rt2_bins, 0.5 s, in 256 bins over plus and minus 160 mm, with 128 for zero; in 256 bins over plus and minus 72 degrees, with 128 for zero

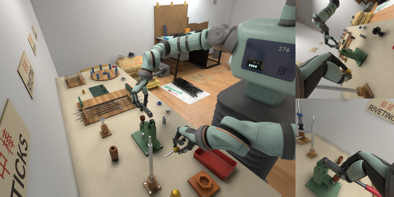R 514 -263 195, 2 34 -94, 100 -6 0, 7, tips 13 28 104, 18 48 105, 4 48 106. L 535 -26 162, 28 -22 -93, 9 97 -21, 4, tips 13 -29 104, 13 -52 105, 5 -38 52. Camera 806 206 578, -48 -70 -53, -81 58 -4

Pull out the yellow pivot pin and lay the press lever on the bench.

0 92 74 72 132 128 143 255 128 128 128 128 128 128 128 128 128 128 128 128 128 128 128 255 128 128 128 128 128 128 128 128 128
